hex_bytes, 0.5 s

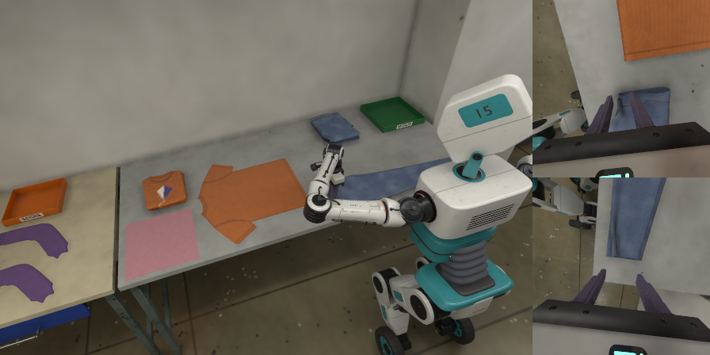R 911 1013 1269, 0 100 0, -30 0 95, 71. L 210 1098 1055, -1 100 0, -30 0 95, 38. Base. Camera 1936, -5 67 74, 100 8 0

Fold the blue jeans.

8C380088E8197EA56972882D7CA64B8007FE653AD1800800800
